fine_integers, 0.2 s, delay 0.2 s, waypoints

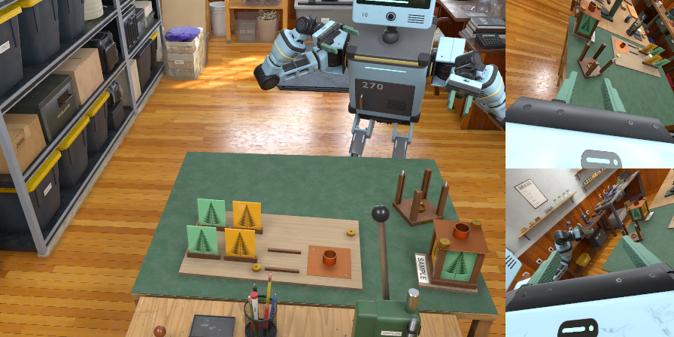R 405 -138 415, 48 87 -7, 81 -47 -35, 110. L 571 299 275, 86 -4 -51, 8 -97 22, 44. Base. Camera 2229 206 1028, -78 -31 -54, -36 93 -2
40535,-13843,41481,-16986,-6230,-12766,11000,57055,29887,27483,25881,2733,14716,4420,0,0,0

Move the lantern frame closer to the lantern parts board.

40542,-13858,41478,-17000,-6220,-12735,11000,64797,25957,22301,28102,6033,12951,4420,2,-2,0
